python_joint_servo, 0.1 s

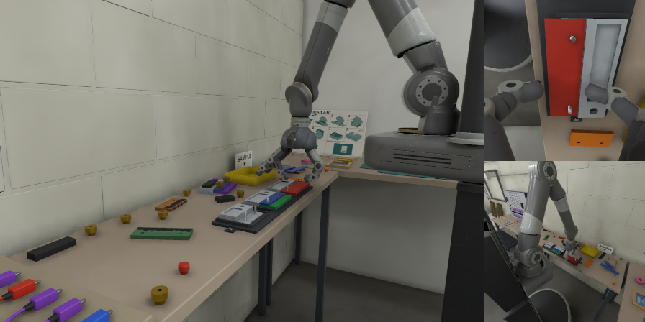R joints -18 20 -12 138 6 25 -21, 413 40 847, 2 1 -100, 98 18 2, 51, tips 0 -38 160, 30 124 158, 0 37 163, -30 123 159. Torso joints 737. Base. Camera -129 963 1085, 64 -75 -17, -76 -65 1
arm.servo_j([-0.306, 0.350, -0.208, 2.416, 0.097, 0.430, -0.370])
arm.gripper.move(0.051)
arm.move_thumb(0.000, -0.038, 0.160)
arm.move_index(0.030, 0.124, 0.158)
arm.move_middle(0.000, 0.037, 0.163)
arm.move_ring(-0.030, 0.123, 0.159)
torso.move(0.737)
base.move(0.000, 0.000, 0.000)

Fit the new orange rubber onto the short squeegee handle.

arm.servo_j([-0.320, 0.345, -0.277, 2.383, 0.105, 0.489, -0.256])
arm.gripper.move(0.052)
arm.move_thumb(0.000, -0.039, 0.160)
arm.move_index(0.030, 0.125, 0.157)
arm.move_middle(0.000, 0.037, 0.162)
arm.move_ring(-0.030, 0.125, 0.156)
